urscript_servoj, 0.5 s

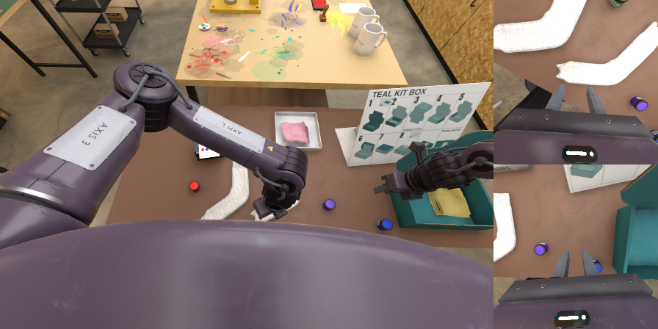R joints 71 93 -100 113 -55 -8 102, 351 -417 137, 13 8 -99, 6 -100 -7, 24. L joints 79 -4 -114 101 -71 -19 45, 284 -64 103, 7 0 -100, 49 -87 3, 43. Torso joints 830. Base. Camera 118 3 741, 45 2 -89, 5 -100 0
servoj([1.2458, 1.6308, -1.7398, 1.9723, -0.9514, -0.1327, 1.7886]) # right
rq_move(199) # right
servoj([1.3796, -0.0712, -1.9850, 1.7694, -1.2311, -0.3318, 0.7820]) # left
rq_move(155) # left
set_torso([0.830])
set_base([0.000, 0.000, 0.0000])

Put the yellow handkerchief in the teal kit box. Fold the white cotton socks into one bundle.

servoj([1.2453, 1.6317, -1.7402, 1.9701, -0.9496, -0.1301, 1.7863]) # right
servoj([1.3792, -0.0740, -1.9847, 1.7669, -1.2328, -0.3309, 0.7830]) # left
set_base([0.000, 0.037, -0.0011])
